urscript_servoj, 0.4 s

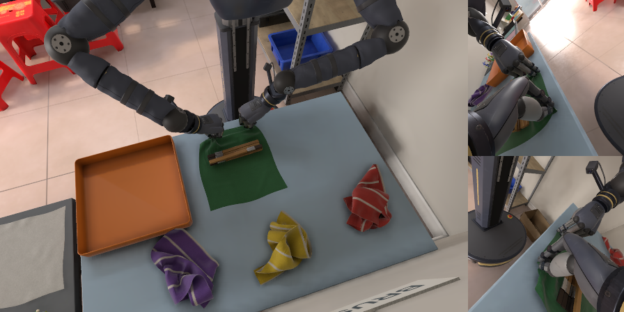R joints 54 65 -101 108 106 -39 -83, 311 -218 16, 0 2 -100, -25 97 2, 0, tips 15 38 125, 25 49 125, 7 50 127, -10 43 56, -22 42 51. L joints 55 21 -105 105 45 -36 8, 303 -81 16, 0 -3 -100, -1 100 -3, 0, tips 14 -38 125, 24 -47 125, 7 -48 126, -10 -43 56, -22 -42 51. Torso joints 766. Base. Camera 829 -262 847, -44 10 -89, 28 96 -3
servoj([0.9502, 1.1376, -1.7645, 1.8926, 1.8443, -0.6807, -1.4572]) # right
rq_move(255) # right
set_thumb([0.015, 0.038, 0.125]) # right
set_index([0.025, 0.049, 0.125]) # right
set_middle([0.007, 0.050, 0.127]) # right
set_ring([-0.010, 0.043, 0.056]) # right
set_little([-0.022, 0.042, 0.051]) # right
servoj([0.9609, 0.3651, -1.8389, 1.8326, 0.7834, -0.6341, 0.1327]) # left
rq_move(255) # left
set_thumb([0.014, -0.038, 0.125]) # left
set_index([0.024, -0.047, 0.125]) # left
set_middle([0.007, -0.048, 0.126]) # left
set_ring([-0.010, -0.043, 0.056]) # left
set_little([-0.022, -0.042, 0.051]) # left
set_torso([0.766])
set_base([0.000, 0.000, 0.0000])

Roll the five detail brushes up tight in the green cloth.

servoj([0.9535, 1.1413, -1.7621, 1.9000, 1.8409, -0.6834, -1.4454]) # right
set_thumb([0.016, 0.054, 0.121]) # right
set_index([0.022, 0.043, 0.124]) # right
set_middle([0.006, 0.042, 0.123]) # right
set_little([-0.021, 0.041, 0.051]) # right
servoj([0.9662, 0.3648, -1.8375, 1.8373, 0.7878, -0.6425, 0.1346]) # left
set_thumb([0.016, -0.053, 0.120]) # left
set_index([0.022, -0.042, 0.123]) # left
set_middle([0.006, -0.042, 0.122]) # left
set_little([-0.021, -0.041, 0.051]) # left
set_base([0.000, 0.000, -0.0003])
